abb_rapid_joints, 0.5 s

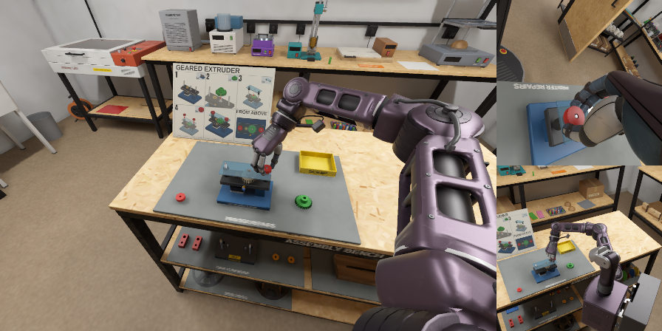R joints 106 58 -109 83 136 -80 -84, 472 -242 128, 1 1 -100, -22 98 0, 22, tips 15 23 104, 20 57 105, 5 57 105, -8 36 47, -18 35 43. Torso joints 605. Base. Head -24 42. Camera 128 -36 493, 68 -30 -67, -40 -92 0
MoveAbsJ [106.3,58.0,-108.8,82.7,136.0,-80.2,-84.1], vmax, fine, tool0;
g_MoveTo 21.6;
Set_thumb [14.5,22.8,104.1];
Set_index [20.3,57.0,105.2];
Set_middle [5.2,57.0,105.4];
Set_ring [-8.4,35.7,47.1];
Set_little [-18.2,34.6,42.7];
Set_torso [604.9];
Set_base [0.0,0.0,0.0];
Set_head [-23.7,41.7];

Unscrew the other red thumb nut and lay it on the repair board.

MoveAbsJ [119.6,69.7,-120.5,106.0,113.8,-50.7,-25.7], vmax, fine, tool0;
g_MoveTo 30.8;
Set_thumb [13.3,17.8,104.1];
Set_index [20.3,62.4,105.2];
Set_middle [5.2,62.2,105.5];
Set_ring [-7.6,34.6,48.1];
Set_little [-18.1,34.6,44.2];
Set_torso [603.7];
Set_head [-23.5,41.8];
